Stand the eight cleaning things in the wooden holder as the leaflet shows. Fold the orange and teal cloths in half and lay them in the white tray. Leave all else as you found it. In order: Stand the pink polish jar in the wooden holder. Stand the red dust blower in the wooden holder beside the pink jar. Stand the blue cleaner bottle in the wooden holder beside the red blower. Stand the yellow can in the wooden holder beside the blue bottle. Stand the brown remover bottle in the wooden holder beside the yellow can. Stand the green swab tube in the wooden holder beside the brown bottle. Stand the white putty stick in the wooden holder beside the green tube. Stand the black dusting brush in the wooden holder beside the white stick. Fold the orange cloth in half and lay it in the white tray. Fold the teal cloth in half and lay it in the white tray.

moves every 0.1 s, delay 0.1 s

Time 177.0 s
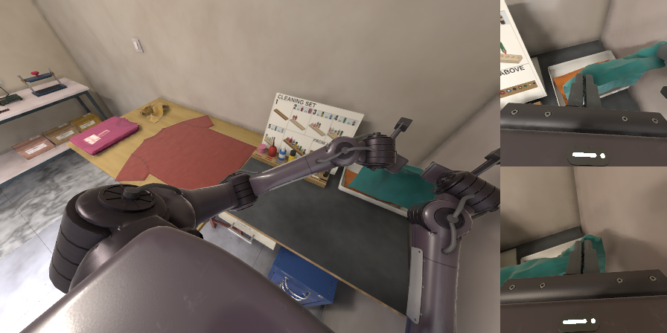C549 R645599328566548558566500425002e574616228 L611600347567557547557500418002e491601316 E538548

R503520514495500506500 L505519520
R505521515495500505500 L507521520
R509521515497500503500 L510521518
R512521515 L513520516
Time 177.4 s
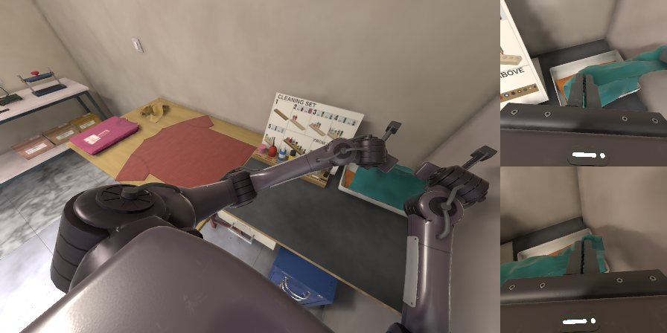C549 R648608335562557554566500424002e573612234 L614609356567558547557500418002e491598317 E538548

R514521515 L514521515e515492497
R514521516 L514521516
R513521519 L513522517502499497500
R512523521 L511521519504499494500
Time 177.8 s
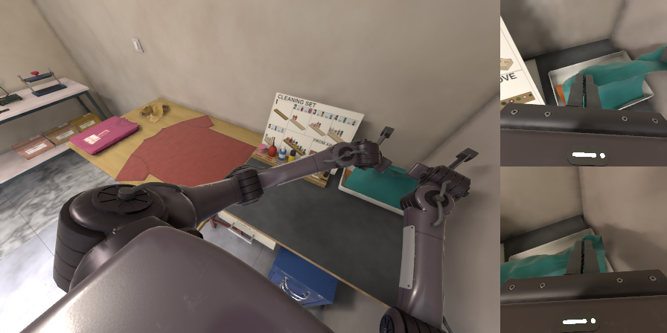C549 R654618342562557554566500424002e573608240 L621619364568557547557500418002e496595317 E538548

R511523523500499500500 L509521520505499493500
R511522523 L507519521505499493500
R509519521 L506518519505499494500
R507516517 L505515514504500495500
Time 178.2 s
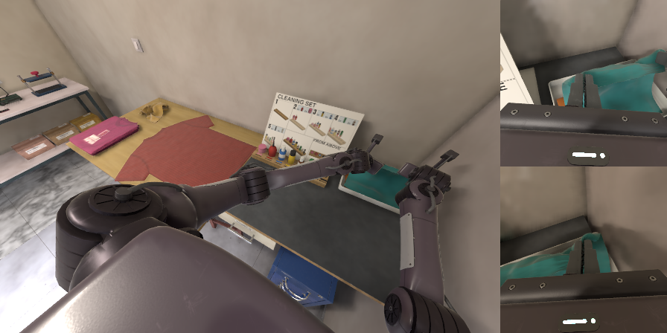C549 R660629353561558554566500425002e576599248 L626629373572547551558500419002e501592314 E538548

R503508508 L501507507502500497500
R499501501500499500500
hold
L497498498
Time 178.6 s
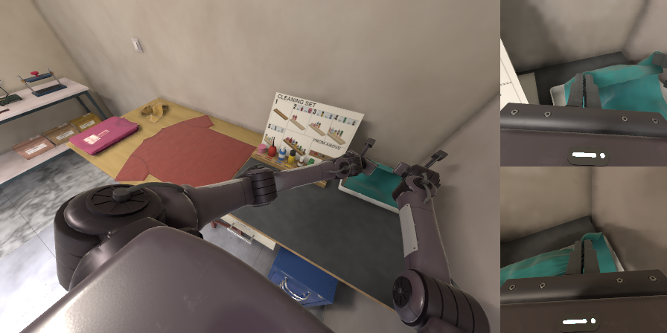C549 R661633357561558555567500426002e577595251 L627632376573543553558500419002e503591313 E538548

R499498498
hold
hold
hold
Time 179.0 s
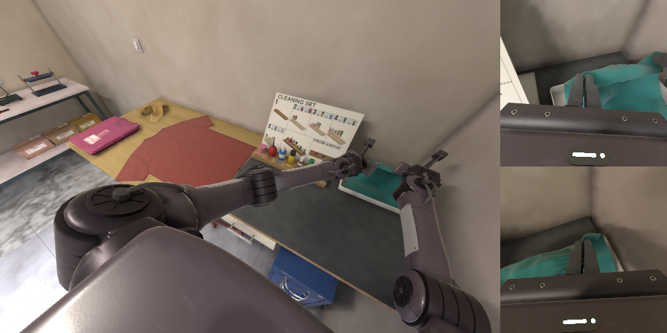C549 R661632357561558555567500426002e578595251 L627632376573543553558500419002e504591313 E538548

R495505488498502503500 L495504491498501503500
R491512479496504506500 L492512484496502507500
R489516474494504507500 L491516479494502509500
R488517472493505508500 L491517477493502510500
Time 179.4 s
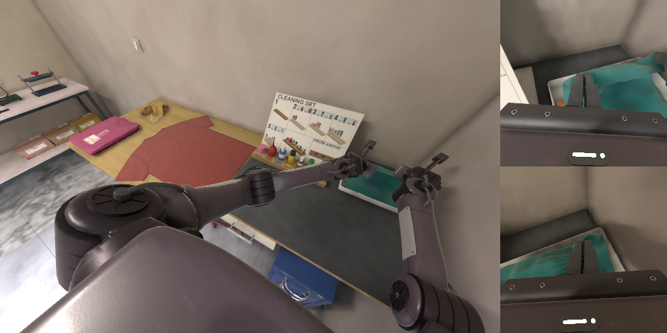C549 R659636351559563550564501423002e576600248 L626636372571550549557501418002e502593313 E538548

R489520473493504508500 L491520478493502510500
R490522478494502507500 L490523480493501509500
R492524485497497504500 L490524484495498507500
R493524491499493501500 L491524489497496504500
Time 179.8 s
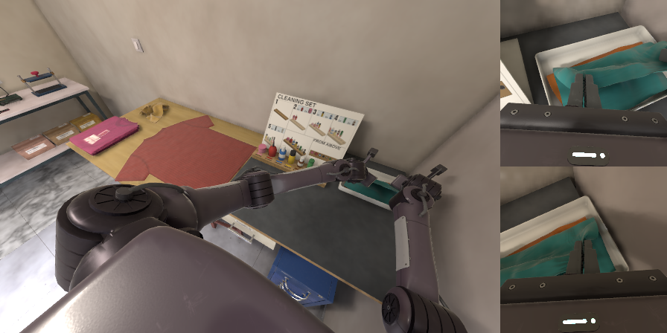C549 R655646342553574541561500421002e573605244 L622646363564564542555500417002e502595312 E538548

R495520495500494500500 L493520493
R497516498500497500500 L496516496500499501500
R498515499 L497514499
R499512500500500500511 L498512500500500500511
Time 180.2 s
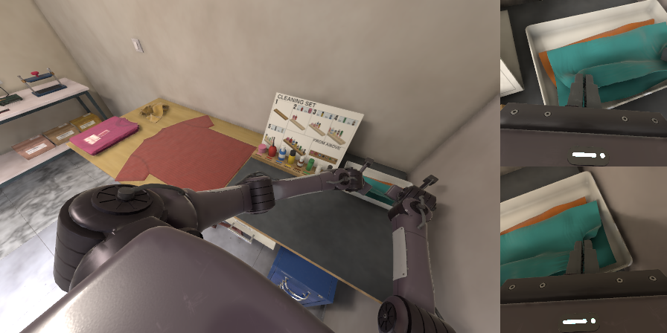C549 R654655340550574545567500425002e573607242 L621655361560567543558500419002e504595309 E538548

R498507500 L498507499
L497501499
hold
R500501498500500500504 L497501499500500500506
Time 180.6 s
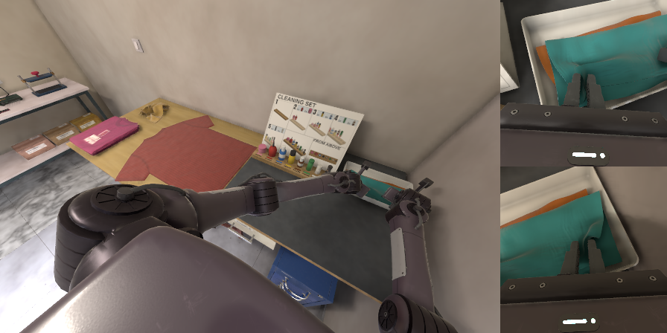C549 R654658341550574545567500425013e573607243 L621658361561567543558500419013e505595308 E538548

R501501497 L496501500
R503501495499500500505 L494501501500500501507
R503501495 L492501502
R503501496 L492501502e499503499
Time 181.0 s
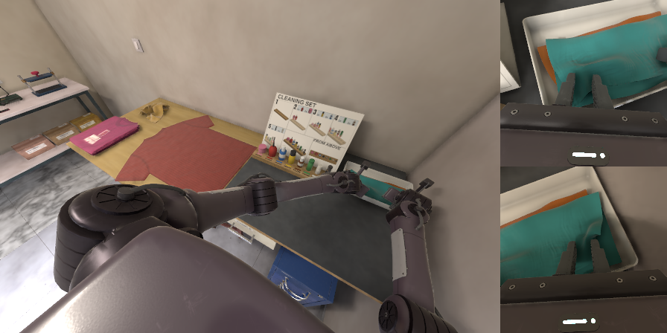C549 R655658340550574545567500426022e574607242 L620657361561567543558500419026e503596309 E538548

R503501496 L493501503
R503501496 L494501502
hold
hold
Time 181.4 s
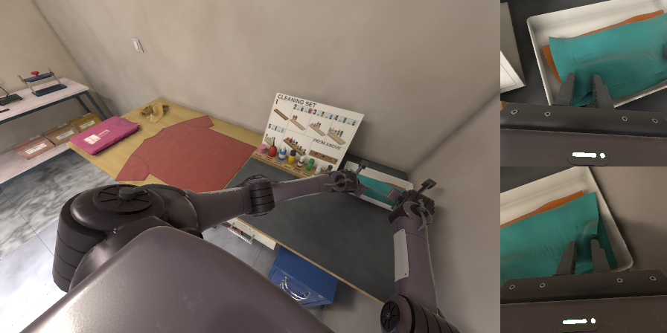C549 R656657339550574545567500426021e574607242 L619657362561567543558500418026e502597309 E538548

hold
R499488496 L495489499
R497475493500501500539 L493475497500499500534
R493464488502501498500 L489463491500500500500
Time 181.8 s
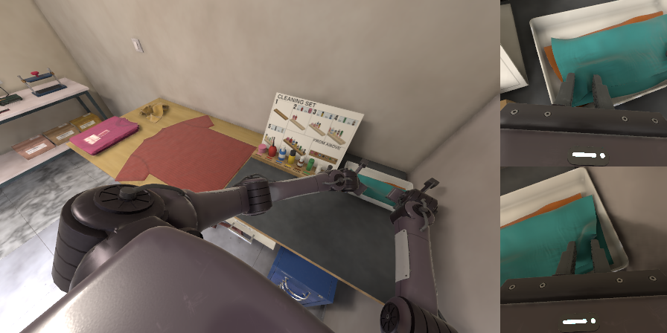C549 R655653338550574545567500425022e572608240 L617653361560567544558500419026e498599311 E538548

R488459481503501496500 L483460484499501501500
R483461472505502493500 L475463476499501501500
R480465465508504490500 L469467471499501501500e473517500
R478468463509504489500 L467470469498501502500e475519494
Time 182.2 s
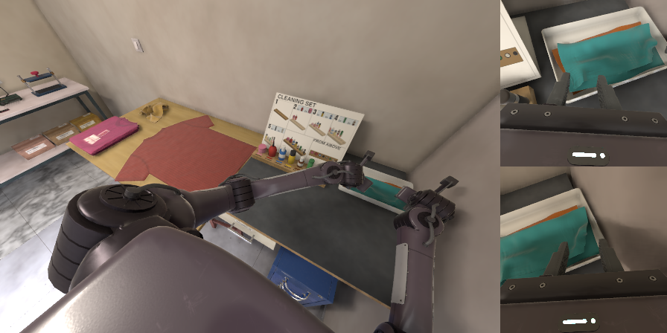C549 R649636326559565548564500423059e566619227 L607637352560568542557500418054e485605314 E538548

R478469464509504490500 L468471469498502502500e481517491
R482475469507503491500 L473477475e487513490
R487481477505502493500 L480483482499501501500
R493490488503502496500 L489491491
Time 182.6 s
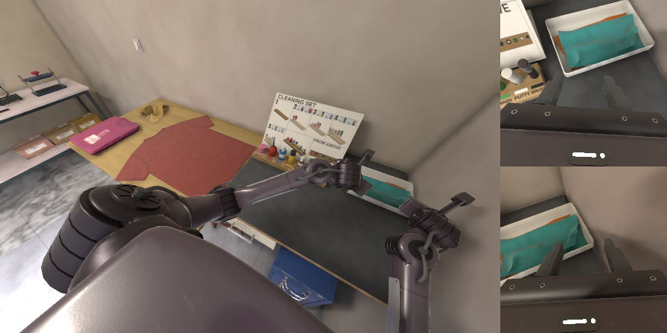C549 R641625314568551552561500421060e562625212 L596626342559570539555500417060e478612310 E538548

R498497497501501499500 L497497497500500501500
hold
hold
hold
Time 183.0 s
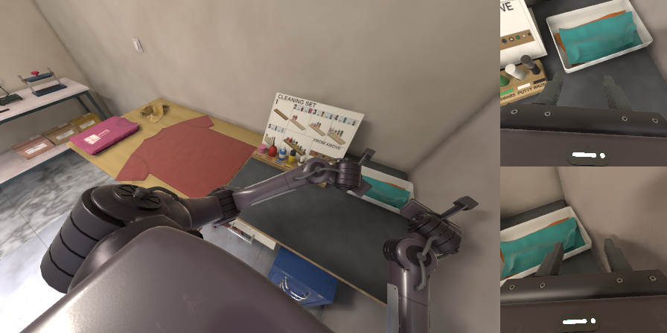C549 R640624313569550552560500420060e562625211 L595626341559571539555500417060e478612310 E538548

hold
hold
hold
hold
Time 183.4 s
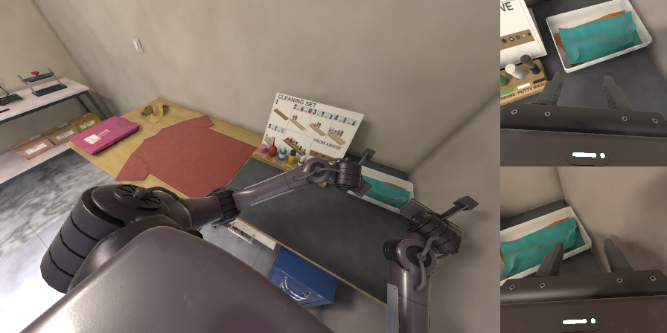C549 R640624313569550552560500420060e562625211 L595626341559571539555500417060e478612310 E538548

hold
hold
hold
hold
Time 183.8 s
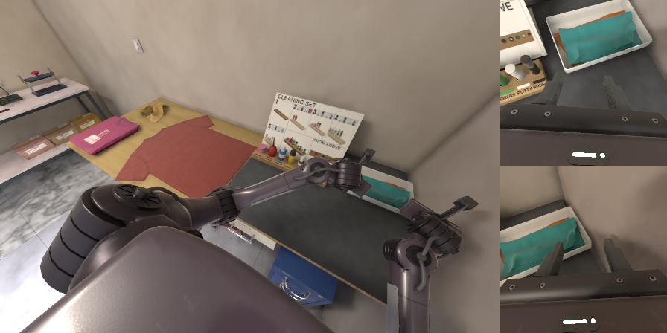C549 R640624313569550552560500420060e562625211 L595626341559571539555500417060e478612310 E538548

hold
hold
hold
hold
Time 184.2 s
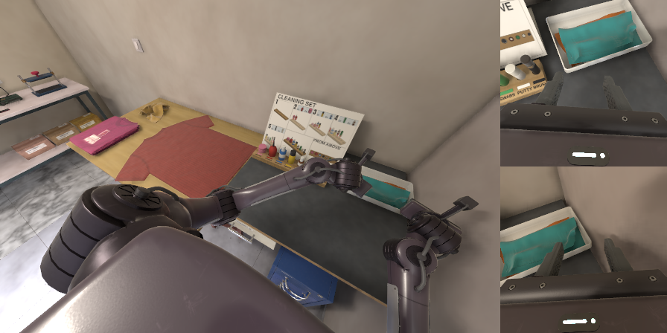C549 R640624313569550552560500420060e562625211 L595626341559571539555500417060e478612310 E538548

done
